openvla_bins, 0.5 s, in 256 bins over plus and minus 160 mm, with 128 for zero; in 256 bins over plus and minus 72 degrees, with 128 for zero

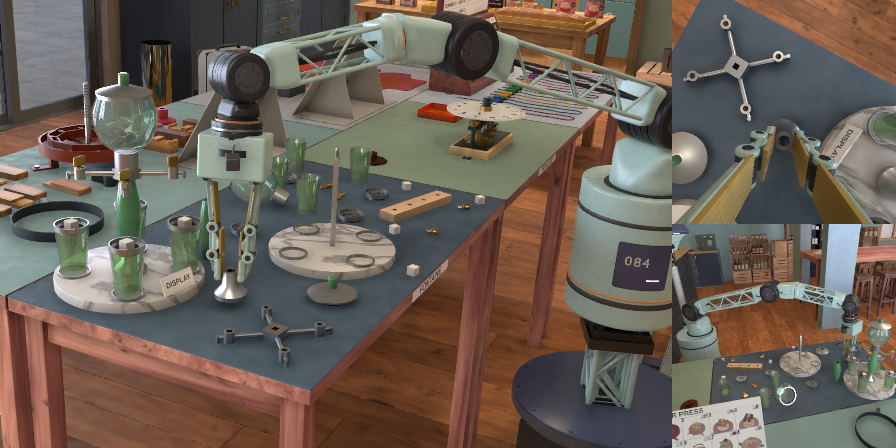R -188 75 1631, -6 97 23, -99 -9 9, 29. Camera 738, 5 -93 -36

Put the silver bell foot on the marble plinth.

163 52 144 128 128 128 39
